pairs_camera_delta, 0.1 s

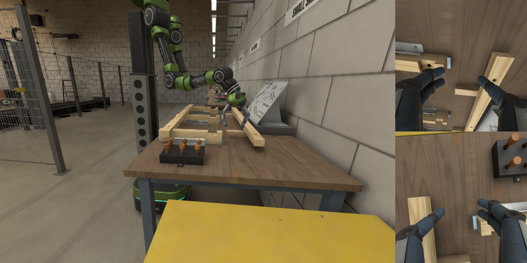R 170 -36 763, -9 100 -3, -99 -9 7, 60, tips 0 -39 145, 12 38 147, -12 38 147. L 261 -315 1656, -6 100 7, 99 7 -8, 60, tips 0 39 146, 12 -38 147, -12 -38 147. Base. Camera 306, 1 -96 -29

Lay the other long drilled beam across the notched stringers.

R: position x=+73 y=+6 z=-8 rotation rx=-4.5 ry=-0.1 rz=-1.9 grip=+1 thumb thumb_x=+0 thumb_y=+0 thumb_z=+0 index index_x=+0 index_y=+0 index_z=+0 middle middle_x=+0 middle_y=+0 middle_z=+0 | L: position x=+73 y=+10 z=-6 rotation rx=+1.8 ry=+0.3 rz=-1.0 grip=-1 | base forward=+0 left=+0 turn_left=+0.0
